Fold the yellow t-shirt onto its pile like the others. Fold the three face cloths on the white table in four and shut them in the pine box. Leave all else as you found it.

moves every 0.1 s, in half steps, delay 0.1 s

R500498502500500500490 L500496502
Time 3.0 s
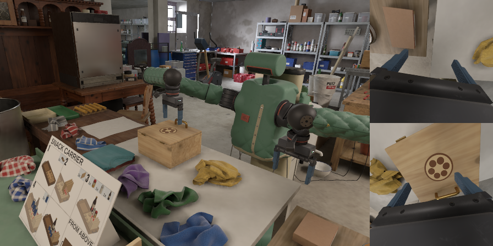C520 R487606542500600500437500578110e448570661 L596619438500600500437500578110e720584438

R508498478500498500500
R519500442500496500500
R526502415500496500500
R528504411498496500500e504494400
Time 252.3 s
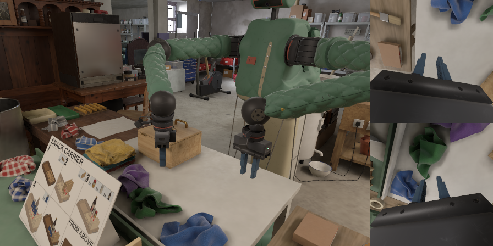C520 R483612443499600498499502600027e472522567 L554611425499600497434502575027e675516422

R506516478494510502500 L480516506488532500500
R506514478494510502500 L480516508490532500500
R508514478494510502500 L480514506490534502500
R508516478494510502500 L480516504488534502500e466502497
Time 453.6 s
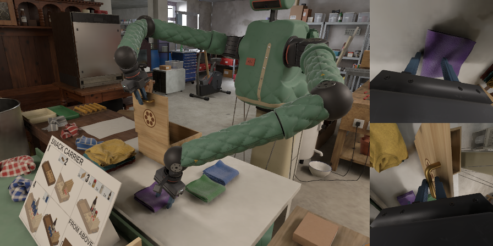C520 R456577519526592528564462567018e448493628 L483652444476594523430467564049e611545430

L494502510510500512497
L492504510510500512500
L492506510510502512497
hold
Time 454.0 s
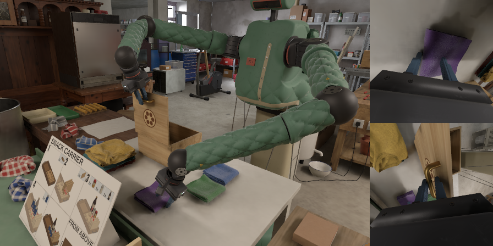C520 R457577519526592528564462567018e448493628 L482652444469591528433458561045e615549429

L492508510504500506497
L492508510
L496506508502500504497
R500498504 Le482518508
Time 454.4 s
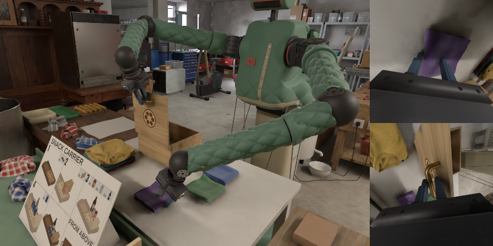C520 R456577519526592528564462567018e448493628 L482652444468590530434456560041e616550429

L496506508502502502497
L496506508
L496504508502502504497
hold
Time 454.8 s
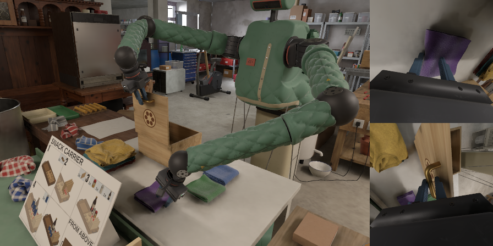C520 R456577519526592528564462567018e448494628 L482652444468590530434456561036e616550429

L496504508502500502497
hold
L496502508502500504497
L496502508502502504490
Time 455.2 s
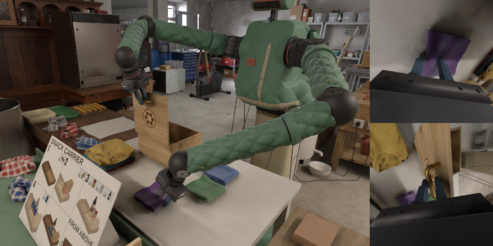C520 R456577519526592528564462567018e448493628 L482652445468590530434456560031e616550429

L498502504500502502490
L500498502500500502490
L502498502500500502490
L502496502500500500491
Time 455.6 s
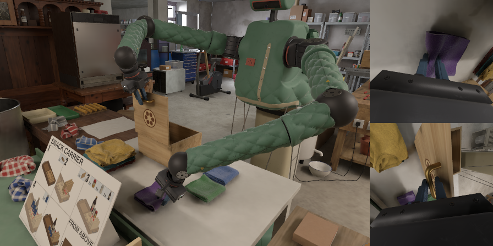C520 R456577520526592528564462567018e448493628 L481653445467589531435455561018e616551429

L502496502500500500491
L502496502500500500492
L504498500500500500492
L502498500500500500492
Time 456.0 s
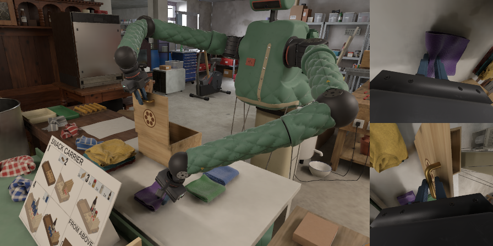C520 R456577520526592528564462567018e448493628 L481652445467589531435455561016e616551429

L502498502
hold
L502494502
L500482504
L496468506
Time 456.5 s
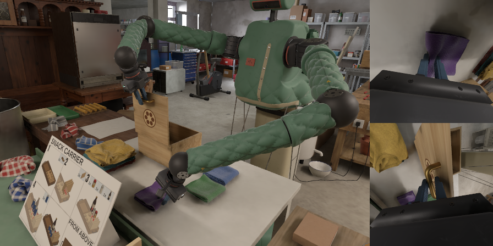C520 R456577520526592528564462567018e448493628 L481652445467589531435454560016e617551429

L494458506
L494456508e480484502
Re504504480 L492450514
L490444518498500498500
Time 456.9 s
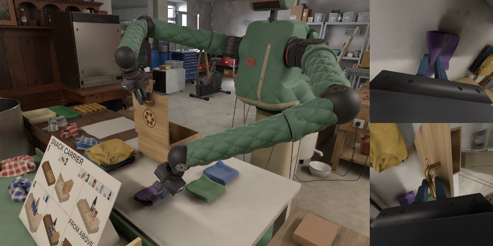C520 R456577520526592528564462567018e448493628 L480645446467589531435454560015e617546428

L490438518
L492440520498500498500
L496440524498500498500
L501438528498500496500
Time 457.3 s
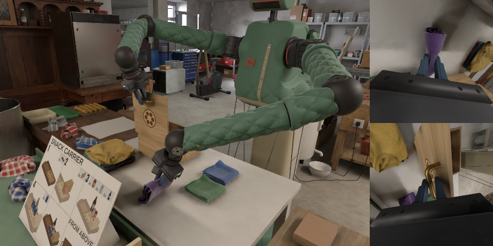C520 R456577520526592528564462567018e449492628 L478633450468590530434456561015e616540427

L505436528498500496500e482470502
L507440530496502496500e486466502
L506462520
L504486508
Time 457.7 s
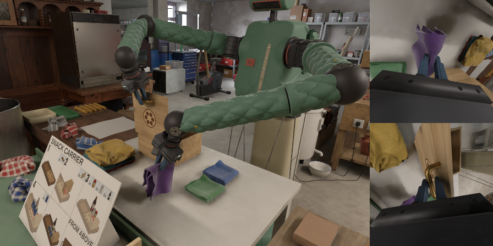C520 R456577520526592528564462567018e449492628 L479620455470591528433459562015e616531426

hold
hold
hold
hold
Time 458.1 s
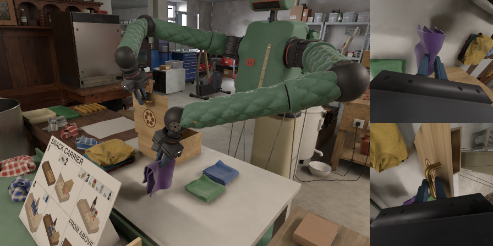C520 R456577520526592528564462567018e449492628 L479619456471591528433460562015e616530426

hold
hold
hold
hold
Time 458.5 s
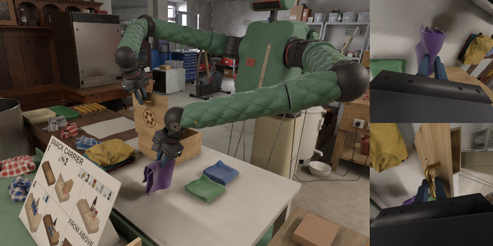C520 R456577520526592528564462567018e449492628 L479619456471591528433459562015e616530426

hold
hold
hold
hold
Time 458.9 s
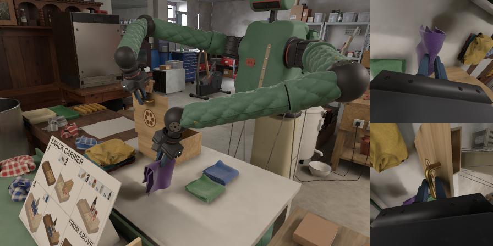C520 R456577520526592528564462567018e449492628 L479619456471591528433459562015e616530426

hold
hold
hold
hold
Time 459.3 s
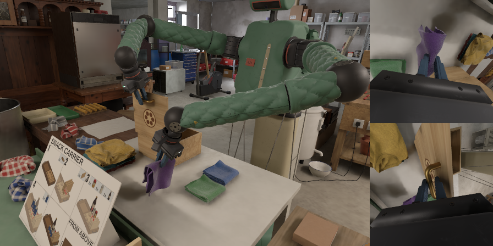C520 R456577520526592528564462567018e449492628 L479619456471591528433459562015e616530426

hold
hold
hold
L520474522
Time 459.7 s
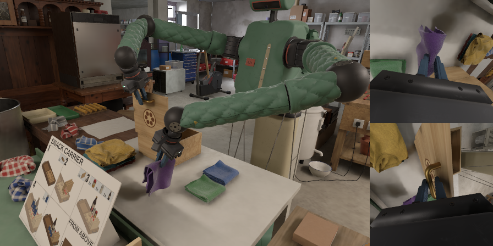C520 R456577520526592528564462567018e449492628 L479619456471591528433459562015e616530426

L543452541
L551444547e528474491
L551444551
L549444551
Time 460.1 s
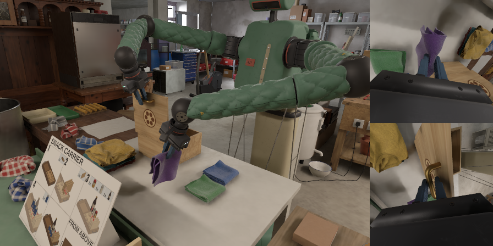C520 R456577520526592528564462567018e449492628 L486611463470591527433459562015e623525424

L549450551
L549458555500500498500e514480498
L547466561e506480500
L549466565498500498500
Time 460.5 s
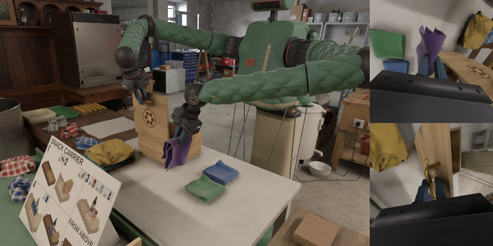C520 R456577520526592528564462567018e449492628 L497601474470592527433460562015e630519422

L549466565498500496500
L547466565
L545468567498500498500e494484502
L533472571498500498500e480480504
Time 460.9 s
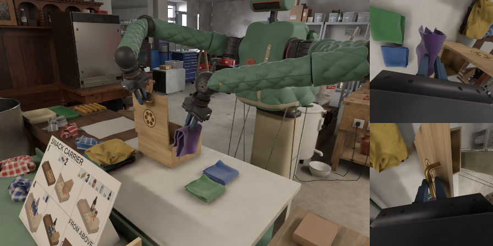C520 R456577520526592528564462567018e449493628 L507594488472592526432462562015e635514422

L520476580498502496500
L512482584498502496500
L504478584498500496500
L494484578498500498500e432488517
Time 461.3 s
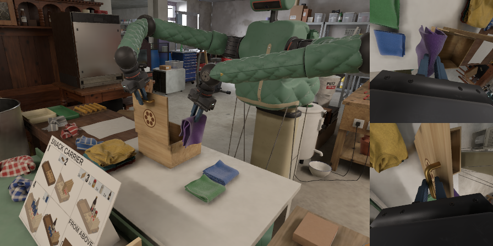C520 R456577520526592528564462567018e449492628 L512590504474593524432464563015e629509423

L481488574e424490522
L469492573
L459496571500500500500
L455500565
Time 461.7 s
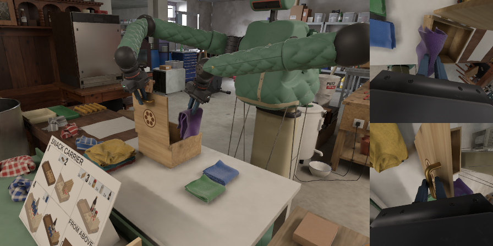C520 R456577520526592528564462567018e449492628 L508587520475594523431466564015e615505427

L453500561e415506536
L453500555e425502534
L455500551
L455504547
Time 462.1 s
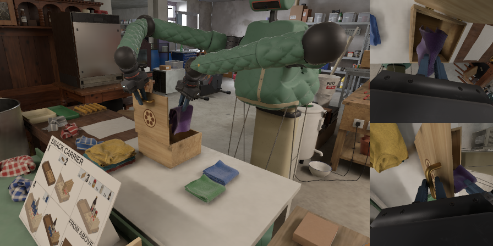C520 R456577520526592528564462567018e449492628 L497588533475594523431466564015e598505434

L459510543
L463520537
L467528535e449524529
L471532531
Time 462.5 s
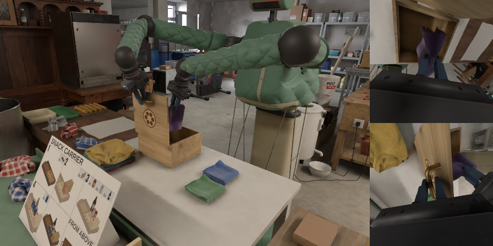C520 R456577520526592528564462567018e449492628 L487591543475594523431466564015e585508441

L473530529
L486516516
L498502506
L504496500500500500500
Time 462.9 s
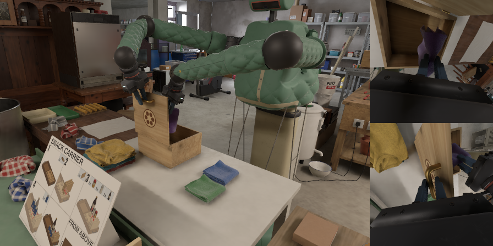C520 R456577520526592528563462567018e449492628 L481597548475594523431466564015e577511446

hold
hold
hold
hold
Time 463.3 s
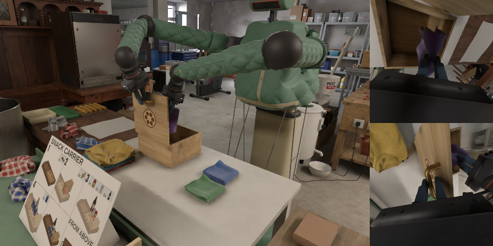C520 R456577520526592528564462567018e449492628 L481597548475594523431466564015e577511446

hold
hold
hold
hold
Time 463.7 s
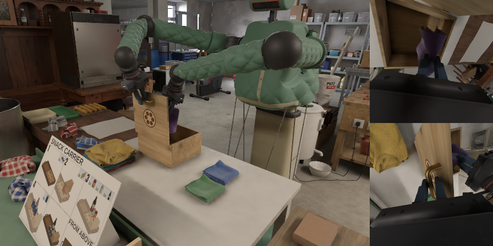C520 R456577520526592528564462567018e449492628 L481597549475594523431466564015e577511446

hold
hold
hold
hold
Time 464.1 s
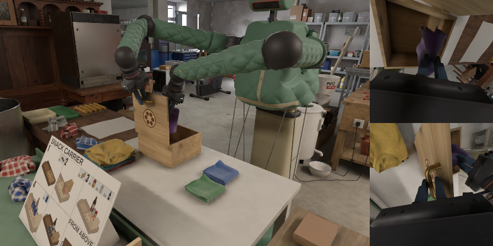C520 R456577520526592528564462567018e449492628 L481597548475594523431466564015e577511446

hold
hold
hold
L490520512
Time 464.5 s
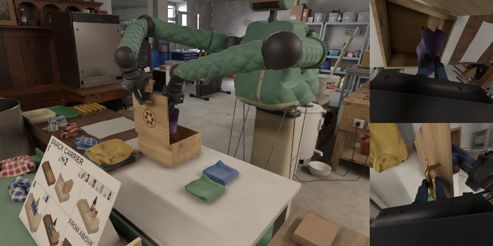C520 R456577520526592528564462567018e449492628 L481597548475594523431466564015e577511446

L474542525500500502500
L469550529
L471550527502500502500e465546527
L478548522e468540525
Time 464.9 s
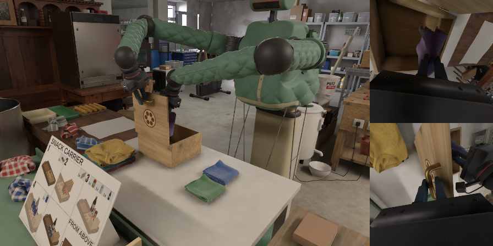C520 R456577520526592528564462567018e449492628 L476605552475594523431466564015e571517450

L484542518
L486542516500500502500
L490542512
L500540502
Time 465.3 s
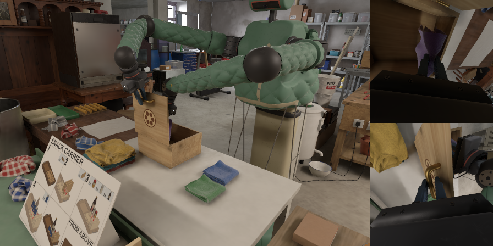C520 R456577520526592528564462567018e449492627 L472616557475594524431465563015e565524454

L512538494e500532502
L520534484e508522494
L528532477498500498500e512524492
L532528475e516520488
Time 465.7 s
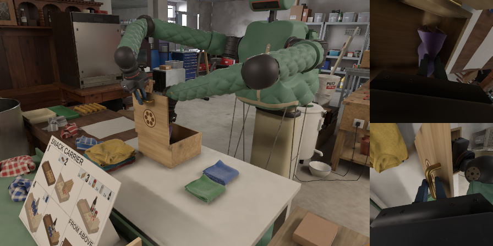C520 R456577520526592528564462567018e449492628 L473625556474593524431464563015e566529454

L531526473496500496500e514516490
L533530471494500494500e512518492
L533528473494500494500e512516492
L533530473494500494500e510516494
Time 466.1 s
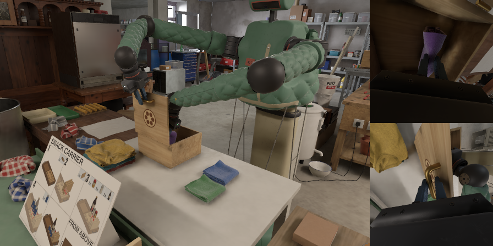C520 R456577520526592528564462567018e449492628 L479632550477595522430469564015e569531451

L529526473494500492500e506510496
L520516484
hold
L504496500498500500500
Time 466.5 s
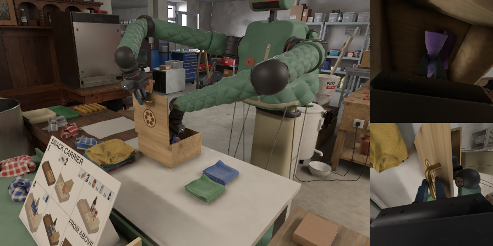C520 R456577520526592528564462567018e449492628 L484638545481597518429474565015e571532450

hold
hold
hold
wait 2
L504498498
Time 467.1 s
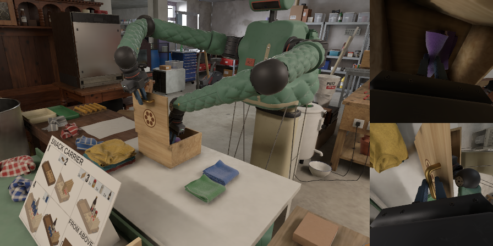C520 R456577520526592528564462567018e449492628 L485638545482597517429475565015e571532450

hold
hold
hold
hold
L500512504498500498500
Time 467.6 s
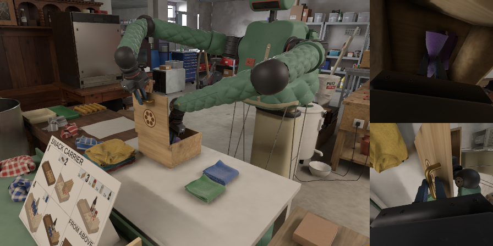C520 R456577520526592528564462567018e449492628 L485638544481597517429475565015e571532450

L498530506496500496500
L498534506
L498528502
L500524502e488518512
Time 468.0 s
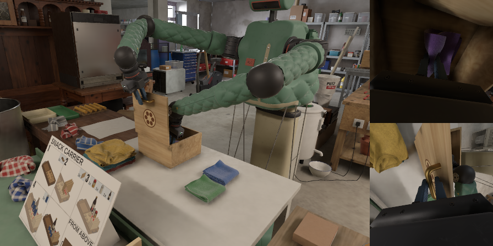C520 R456577520526592528564462567018e449492628 L484644546484597516428477566015e569535452

L502522502e488516512
L502514500e494518508
Le498514504
hold
